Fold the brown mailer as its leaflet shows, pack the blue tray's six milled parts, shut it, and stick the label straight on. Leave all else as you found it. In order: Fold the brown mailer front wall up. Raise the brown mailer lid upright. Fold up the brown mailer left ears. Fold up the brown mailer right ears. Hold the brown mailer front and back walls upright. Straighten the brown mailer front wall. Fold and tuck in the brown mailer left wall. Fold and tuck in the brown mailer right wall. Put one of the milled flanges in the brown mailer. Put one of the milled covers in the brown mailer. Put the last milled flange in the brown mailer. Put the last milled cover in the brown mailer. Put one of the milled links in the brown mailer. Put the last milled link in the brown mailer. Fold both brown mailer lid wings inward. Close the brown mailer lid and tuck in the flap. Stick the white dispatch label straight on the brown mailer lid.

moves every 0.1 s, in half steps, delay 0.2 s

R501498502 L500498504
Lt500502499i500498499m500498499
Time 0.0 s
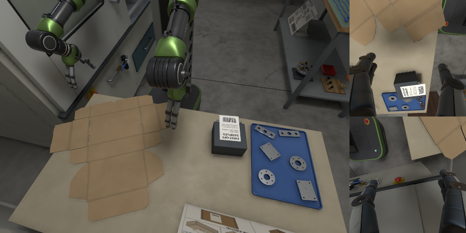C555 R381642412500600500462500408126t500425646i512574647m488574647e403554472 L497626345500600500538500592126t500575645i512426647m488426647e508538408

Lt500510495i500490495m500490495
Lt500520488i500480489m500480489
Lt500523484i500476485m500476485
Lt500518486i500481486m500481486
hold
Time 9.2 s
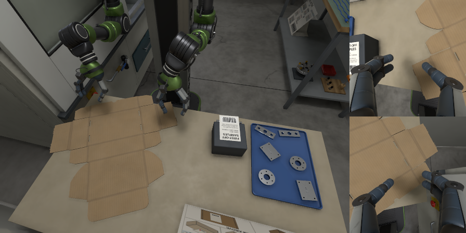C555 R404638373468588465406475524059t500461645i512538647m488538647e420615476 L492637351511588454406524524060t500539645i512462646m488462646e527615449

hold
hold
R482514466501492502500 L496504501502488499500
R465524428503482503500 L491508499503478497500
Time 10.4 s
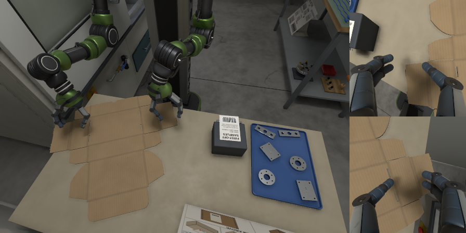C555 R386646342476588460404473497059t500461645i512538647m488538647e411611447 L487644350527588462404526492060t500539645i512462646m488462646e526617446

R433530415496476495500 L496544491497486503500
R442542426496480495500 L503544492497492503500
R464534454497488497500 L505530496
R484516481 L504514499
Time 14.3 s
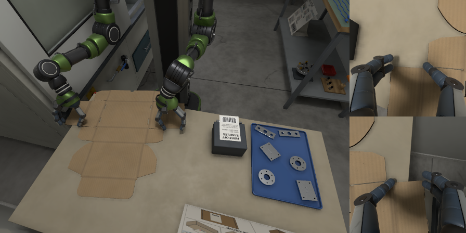C555 R375661358475588459403477509057t500464646i512538647m488538647e410614457 L491660348516588455403522508062t500541646i512462646m488462646e528617452

R551514553503512503500 L543514495502514495500
R558514552503512501500t500487500 L548514496502514495500
R564514552503514501500 L552514494502514495500
R562514548503512501500t500487501 L552514494502514495500t500501500
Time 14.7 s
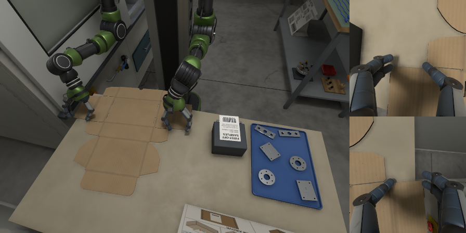C555 R384661367471587461404477518058t500463645i512538647m488538647e417616470 L498661346512588453404522517061t500540646i512462646m488462646e528617453

R546512535505508502500t500486501 L537514496
R525508520503502503500 L521510498
R506484504499498503500 L510484494496502495500
R498458494493496505500t500487500 L506458489492502497500
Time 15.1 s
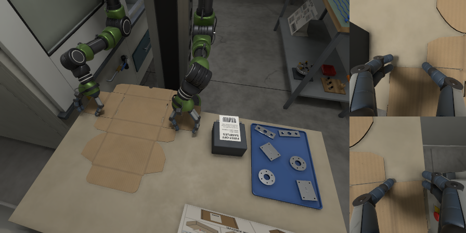C555 R391661373469588463406477524059t500461646i512538647m488538647e421617478 L504661345509588453405522523060t500539645i512462646m488462646e528617452

R496454491 L504454488490502497500
Rt500503500 L502470495t500499500
R499490503498500501500t500510500
Rt500510500
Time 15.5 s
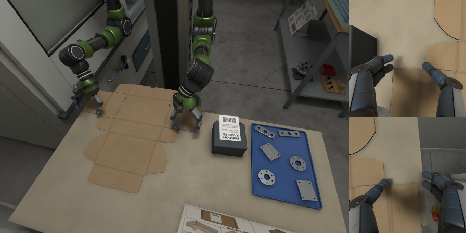C555 R391655372468586460406476523071t500450646i512538647m488538647e421617478 L505655343510586449406524523061t500540646i512462646m488462646e528617452

Rt500507500
L501500502
hold
B496500500
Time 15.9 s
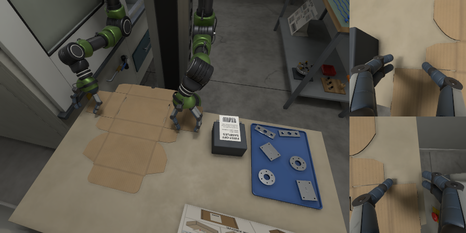C555 R391655372468586460406476524060t500460646i512538647m488538647e421617479 L505655343510586449406525523060t500539646i512462646m488462646e528617452

B484501500
B468502501
B456502502
B450502502
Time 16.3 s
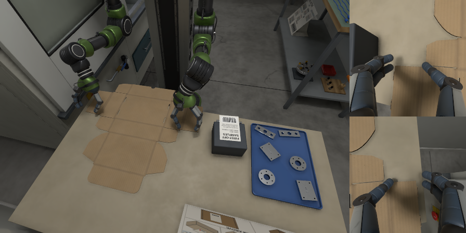C555 R392655375468586460406476523060t500461646i512538647m488538647e422617482 L506655346510586450406525523060t500539646i512462646m488462646e529617455

B452503501
B461503501
B476501501
hold
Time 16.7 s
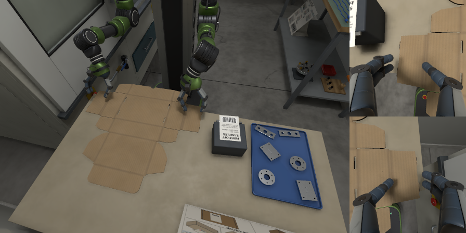C555 R399654397468585459406476523060t500461646i512538647m488538647e428617501 L514654369510585449406525522060t500539646i512462646m488462646e535617475

hold
hold
hold
hold
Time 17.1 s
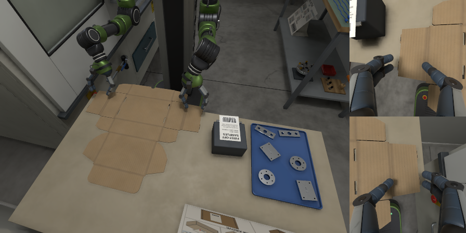C555 R400655398468586460406476523060t500461646i512538647m488538647e430617506 L514655370510586449406525523060t500539646i512462646m488462646e537617480

hold
hold
hold
hold
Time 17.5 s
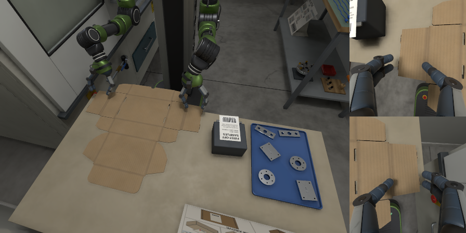C555 R400654400468586459406476523060t500461646i512538647m488538647e430617506 L515654372510585449406525522060t500539646i512462646m488462646e537617480

hold
hold
hold
R525470520498500501500 L471482492503500501500t500506499i500494500m500494500
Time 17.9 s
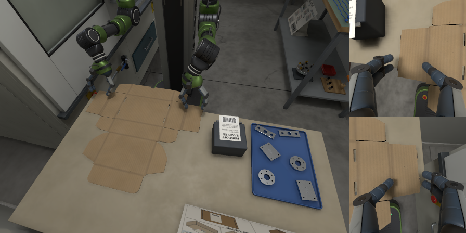C555 R400655399468586459406476523060t500461646i512538647m488538647e430617506 L515655371510586449406525522060t500539646i512462646m488462646e537617480

R548446539496500501500 L441468480503500503500t500514499i500486500m500486500
R569442561494498502500 L416466473507500506500t500521500i500478500m500478500
R576456573492498501500 L408478474510498509500t500524500i500474500m500474500
R582474582491494499500 L404488474512498508500t500519501i500482501m500482501
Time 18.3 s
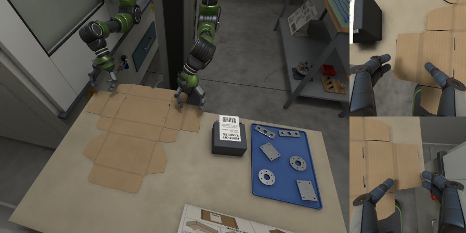C555 R405649403468585458406475523060t500461646i512538647m488538647e431616510 L508651369510586451405524523079t500549645i512453647m488453647e536617477

R586488582488488496500 L402496474513498510500i500488500m500488500
R593506571485480489500 L401502479514500509500t500508499i500493499m500493499
R598522558481472479500 L401504483514500509500
R601534544475466469500 L401504488514500509500
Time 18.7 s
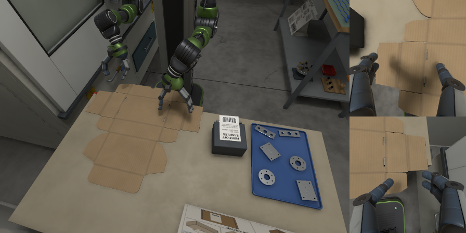C555 R421644417470582451405477520060t500461646i512538647m488538647e433614528 L491650365506590457404517523125t500571646i512429647m488429647e532616465

R601542533468466461500 L399504490514500507500t500501500i500499500m500499500
R590548527458476454500 L399504495514498507500
R571554522450492449500 L399506499516498507500
R531570520449514453500 L401508505516498507500
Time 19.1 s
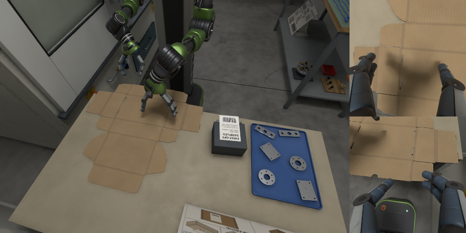C555 R439650424496576435400498503060t500461646i512538647m488538647e434608545 L472651362502594466403511524126t500575645i512426646m488426646e526613455

R492586518455532462500 L402514508516500507500
R469602510467536476500 L412530511513500506500
R464604501482530488500 L425542512510500505500
R474574495492518497500 L454536509
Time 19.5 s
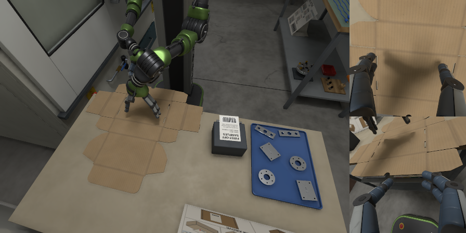C555 R444665426506551414404527510060t500461646i512538647m488538647e437604552 L452654364499597476403505523126t500575645i512426647m488426647e516608445

L479518506503500503500
hold
R503500503
hold
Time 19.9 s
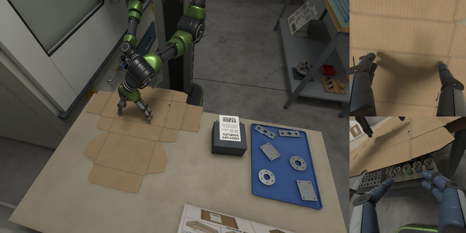C555 R440675426499548412406529516060t500461646i512538647m488538647e437606549 L446659365498598480403503523126t500575645i512426647m488426647e513607444

L503498501
hold
hold
R497496482499502498500 L503510501
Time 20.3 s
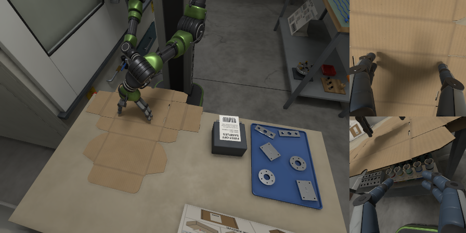C555 R441675426499548412406529516060t500461646i512538647m488538647e437606549 L446659365497598480403502524126t500575645i512426647m488426647e513607444

R492492464 L503522501
R489490451499504498500 L501532502
R489488451501504497500 L501532502
R495476470506502493500 L501520502
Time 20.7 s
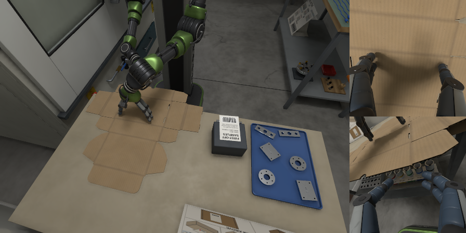C555 R439674421499548412406530517060t500461646i512538647m488538647e436607545 L446662365497598480403502523126t500575645i512426647m488426647e513607444

R500464494511498489500 L503516503
R501452502516500485500 Lm500502501
R500446500521502483500
R500444496525512488500t500500499 Lm500503501
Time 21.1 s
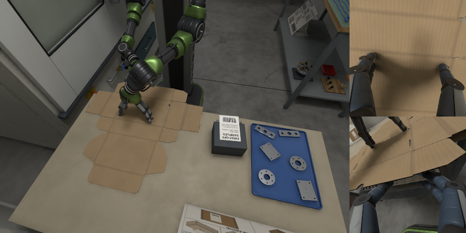C555 R439669418502553415408534519060t500461646i512538647m488538647e437608544 L446663365497598479403502523126t500576645i512426647m488424646e513607444

R500442489528520493500
R501444480527526498500 Lm500504502
R496446469527526502500 Lt500499501
R495456459523526510500 Lm500505502
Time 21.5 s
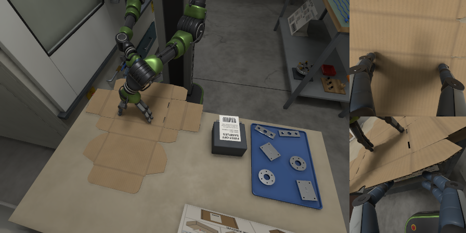C555 R439661417499564424411535531059t500462645i512538647m488538647e436607547 L446662365497598479403502523126t500576645i512426647m488424645e513606443

R494464451517524517500t500497501
R495472448515520522500 Lm500505502
R492478447514514525500t500496501 Lt500498500m500506502
R490490448514508525500
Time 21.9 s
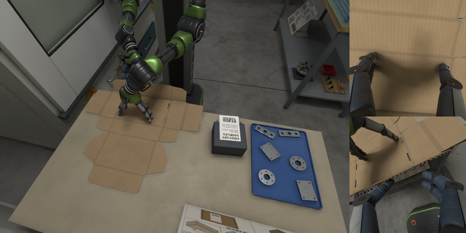C555 R438653410482574435415522549057t500463645i512538647m488538647e427610540 L446663365497598479403502523126t500576646i512426647m488424646e513607444

R490498448514502525500t500495501
R490506452515498522500 Lm500506503
R491512456514494520500 Lt500495502i500503501m500505502
R493518462516494518500t500496500 Lt500490504i500507502m500508503
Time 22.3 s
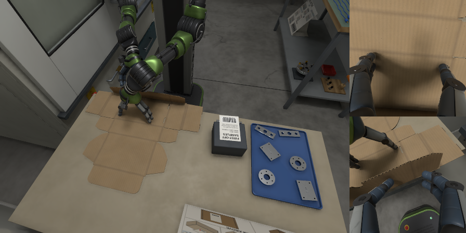C555 R436653402469576443414504552059t500461646i512538647m488538647e426614528 L446663365497598479403502523126t500576645i512426647m488424646e513607444

R496522467516494518500
R498518477512496515500 Lt500493503i500502501m500507503
R499510492507498508500 Lt500495502i500499500m500506502
R498500507499502498500 Lt500497502i500497500m500505502
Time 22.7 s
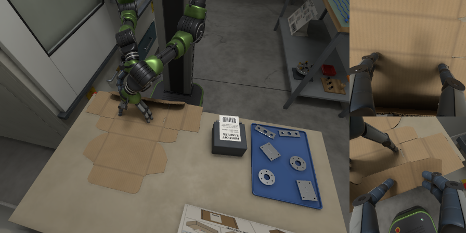C555 R435655397465577447413493548059t500462645i512538647m488538647e427615521 L446663365496598479403502523126t500575645i512432648m488424646e513607444

R502490521492506490500 Lt500497501i500497499m500504501
R504480533488508485500t500495501 Lt500498501
R508474538484508482500 Lt500496502i500501500m500505502
R509480546483502479500 Lt500494503i500502501m500506503
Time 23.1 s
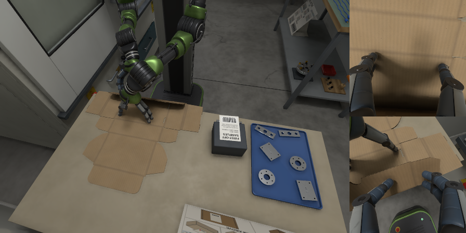C555 R435653399466577446414498550061t500460646i512538647m488538647e427615524 L446663365497598479403502523126t500575645i512428648m488424645e513607444

R510490554483498474500 Lt500490504i500505502m500509504
R510496558483496472500t500499500
R510494558483496472500t500501500 L504512505t500492503i500502501m500508503
R503480551486498482500 L503490503t500494502i500499499m500507502
